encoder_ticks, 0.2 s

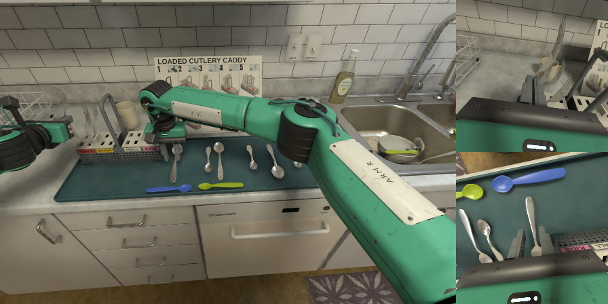R joints 90 -8 -92 55 -90 88 -118, 653 149 982, 0 0 -100, -2 100 0, 26. L joints 91 75 -101 107 7 -33 -96, 718 459 1090, 97 2 -24, 1 -100 -5, 2. Torso joints 647. Base. Head -3 41. Camera 140 -1 1446, 75 -4 -66, -6 -100 0
3067,1956,1004,2676,1027,3051,705,26,3081,2901,903,3267,2132,1672,952,2,647,0,0,2048,2011,2517

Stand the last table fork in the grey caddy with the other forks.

3067,1955,1004,2672,1027,3052,705,26,3066,2898,904,3263,2107,1673,971,0,647,0,0,2048,2011,2516
